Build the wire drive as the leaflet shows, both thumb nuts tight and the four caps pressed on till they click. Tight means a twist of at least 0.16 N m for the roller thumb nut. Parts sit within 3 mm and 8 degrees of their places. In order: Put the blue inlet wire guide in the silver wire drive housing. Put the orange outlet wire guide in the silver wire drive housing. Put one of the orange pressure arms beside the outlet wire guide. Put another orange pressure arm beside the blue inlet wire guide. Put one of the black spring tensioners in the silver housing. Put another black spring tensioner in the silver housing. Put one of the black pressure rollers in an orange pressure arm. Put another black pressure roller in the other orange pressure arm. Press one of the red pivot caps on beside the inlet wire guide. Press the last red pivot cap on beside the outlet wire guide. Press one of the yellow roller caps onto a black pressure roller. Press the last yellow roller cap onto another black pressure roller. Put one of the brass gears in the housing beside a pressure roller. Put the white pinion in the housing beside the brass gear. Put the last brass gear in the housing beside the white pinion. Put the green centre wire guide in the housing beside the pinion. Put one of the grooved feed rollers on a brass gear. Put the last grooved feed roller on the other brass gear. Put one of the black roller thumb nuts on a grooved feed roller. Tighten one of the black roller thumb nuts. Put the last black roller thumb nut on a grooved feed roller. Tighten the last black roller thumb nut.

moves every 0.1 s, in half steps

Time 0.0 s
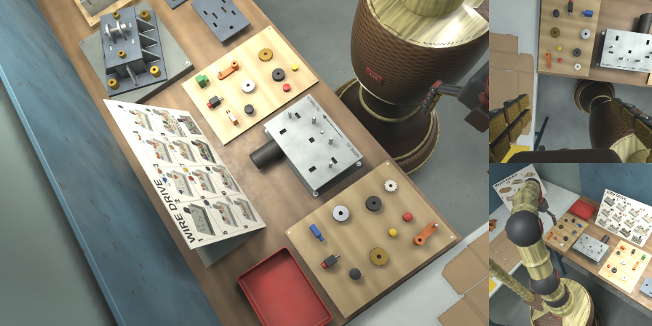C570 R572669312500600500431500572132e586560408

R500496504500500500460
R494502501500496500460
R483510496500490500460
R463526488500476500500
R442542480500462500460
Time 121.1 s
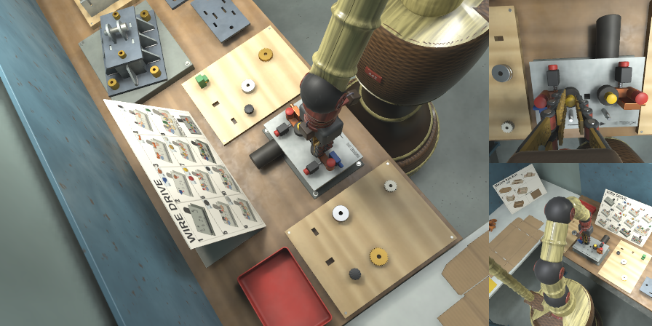C570 R514730335500600500444500583016e555578387

R500510502
R500514502
R500518502
hold
hold
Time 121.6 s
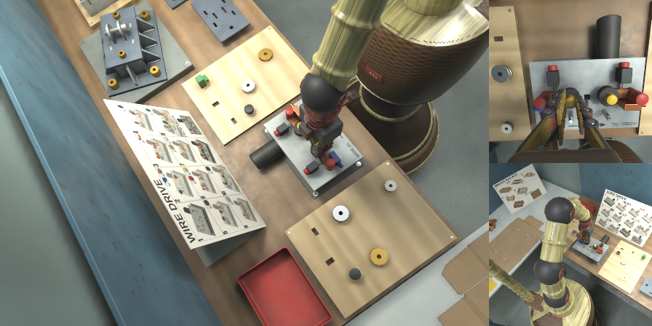C570 R514730335500600500444500583015e554579386

R500506502
R500496502
R500492504
R502488504
hold
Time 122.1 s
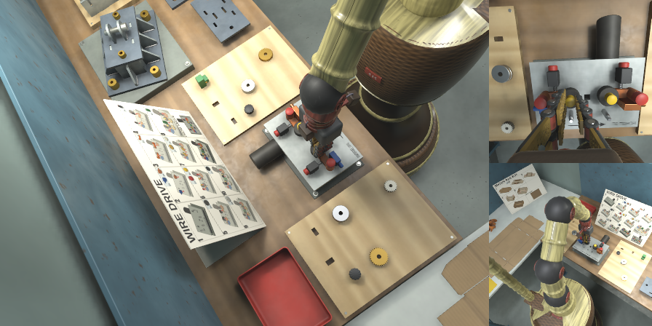C570 R514730335500600500444500583015e555578387

hold
hold
hold
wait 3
R498490502500500500510
R498490502500500500508
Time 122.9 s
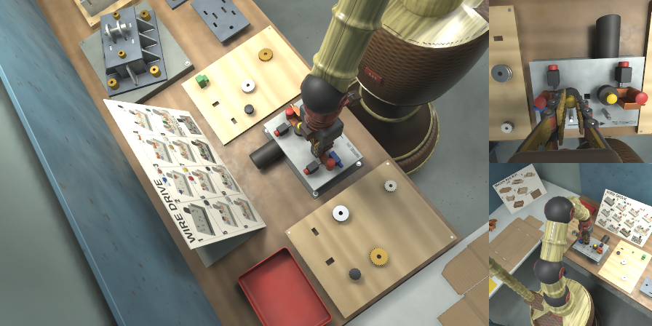C570 R514730335500600501444499583015e555578387

hold
hold
hold
hold
hold
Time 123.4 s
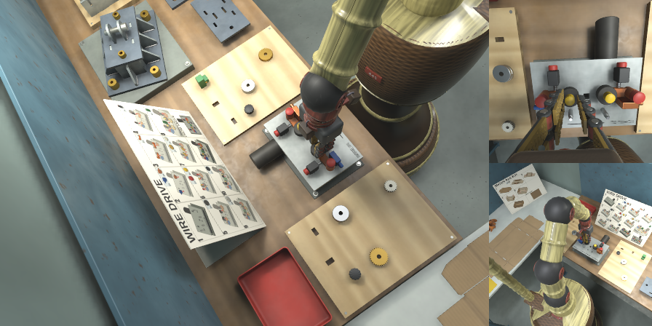C570 R514728335500600500444500583024e555578387

hold
hold
hold
hold
R502486504
R502472502498500500535
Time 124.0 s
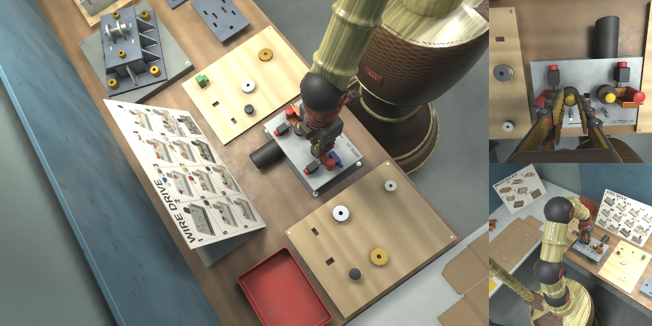C570 R514727334500600500444500583024e555578387

R507452489498498500500
R515444474500496500500
R530462441500492500500
R544492413500488498500
R550514396500486498500
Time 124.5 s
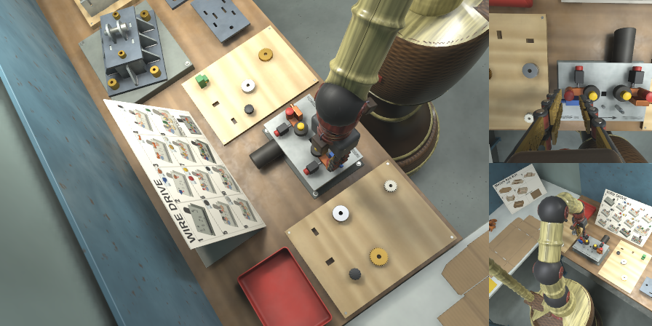C570 R521720321500600500439500579035e560576385

R550518394500486500500
R552518398500486500500
R552516400498486498500
R552518400498486498500
R552518398498486498500
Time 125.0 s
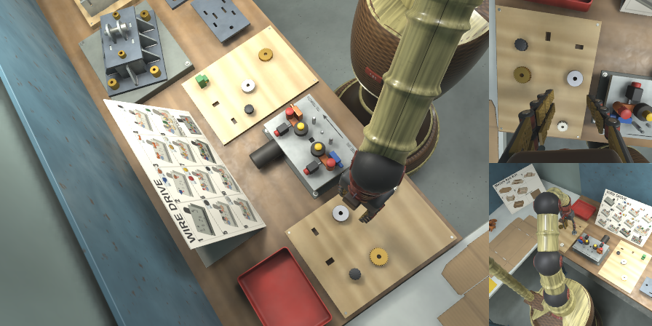C570 R534725294500600501430499571059e563585368

R552518396498486500500
R550520398496488500500
R547524405496488498500
R542530419496490498500
R527534449498492498500
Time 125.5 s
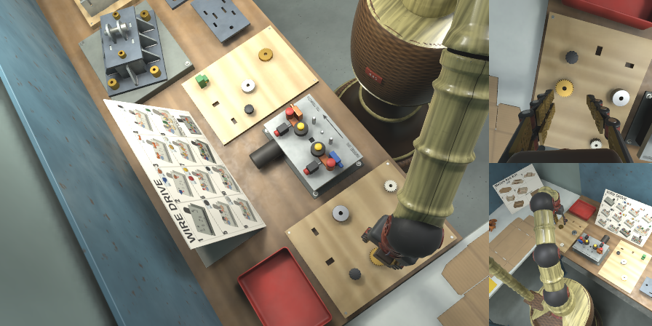C570 R545731271500600501423500564059e567597351

R512530479
R502516496
hold
hold
R500508504498502500500
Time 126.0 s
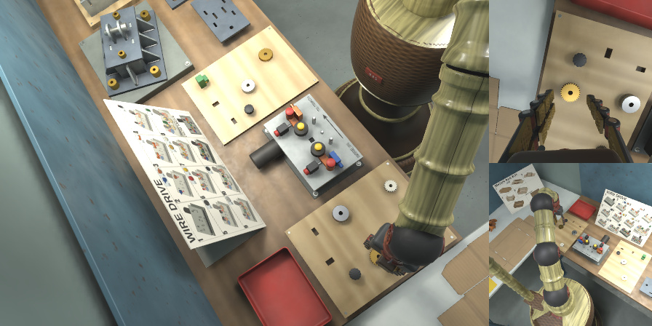C570 R547736268501600500422500563059e567600348

R500522502498504500500
R500540502500506500500
R500548502500508500500
R500542504500506500500
R500528504498504500500
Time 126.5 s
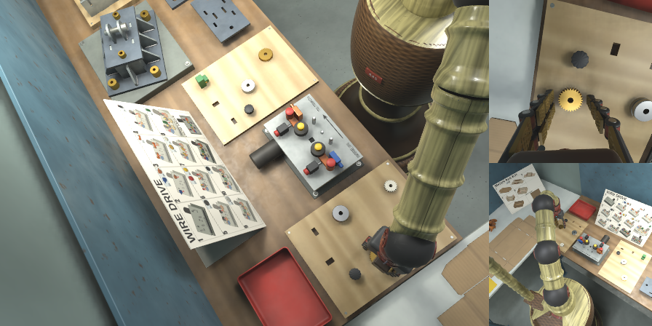C570 R547746268501600501425500566059e566606344

Re496512482
R500502504
hold
R500498504500500500472
hold
hold
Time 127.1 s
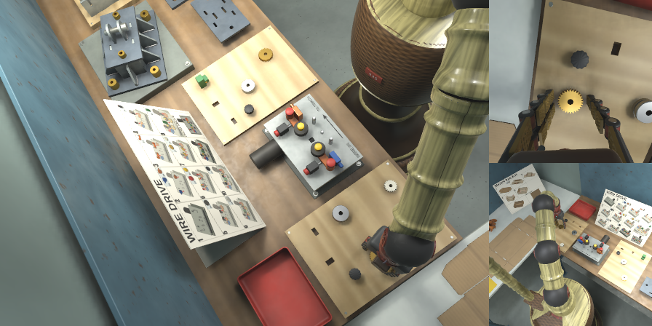C570 R547748268500600500426500567058e566607344

hold
hold
hold
hold
hold
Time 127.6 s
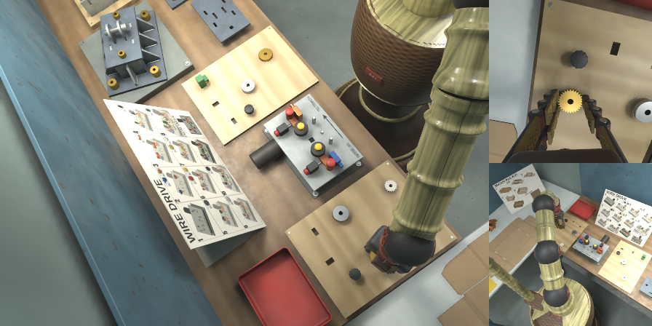C570 R547747268500600500426500567040e566607344

hold
hold
hold
hold
R500486502
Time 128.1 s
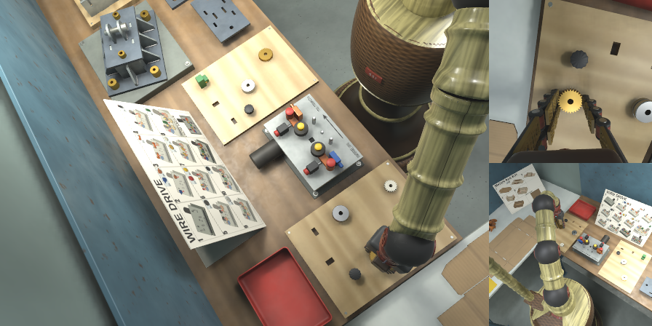C570 R547747268500600500426500567040e566607344

R500470504
R495440515500498500500
R491422531500496500500
R482416556500492500500
R474430581500490500500
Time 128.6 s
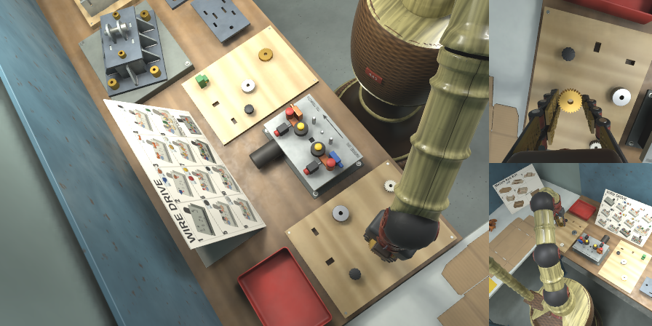C570 R545733276500600499423501564040e567596352

R469450596500488500500
R468466602502486500500
R466476604504486500500
R464476604502486500500
R464476606502486500500
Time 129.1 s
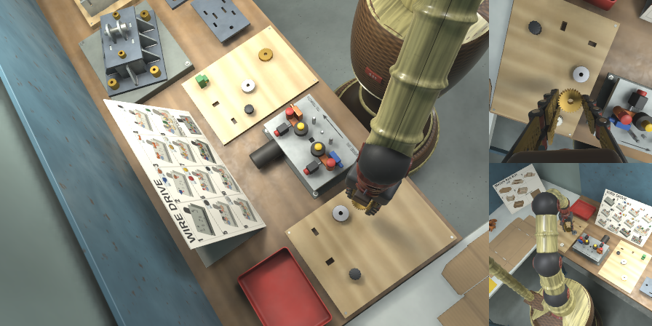C570 R536725301501600499416501554040e564583370

R465476608502486502500
R467476608502486502500
R466476606502484502500
R464474606502484500500
R464480604502486500500
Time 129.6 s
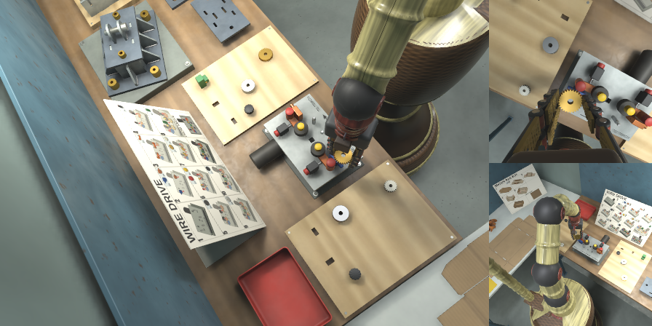C570 R527720328501600499410501543040e564574388

R469502592502488500500
R475524575502490502500
R487534546
R494530519502498502500
R499516506
